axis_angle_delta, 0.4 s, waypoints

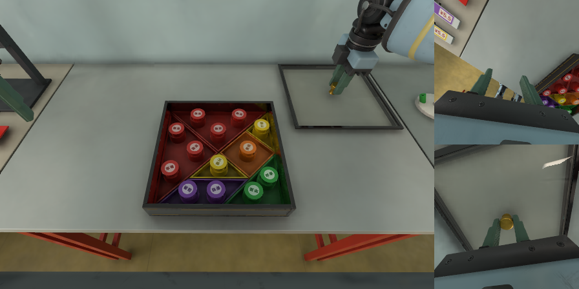R 687 -339 35, 0 0 -100, -100 0 0, 27. L 429 342 177, 0 -1 -100, 42 -91 1, 60. Base. Head 0 55. Camera 211 0 420, 58 0 -82, 0 -100 0

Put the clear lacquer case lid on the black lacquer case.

right position: -0.3 0.7 3.2; rotation: 0.44 0.48 0.76 0.6; gripper: 1.8
left position: 0.0 0.0 0.0
base: 0.0 0.0 0.0
head: -0.1 -0.1
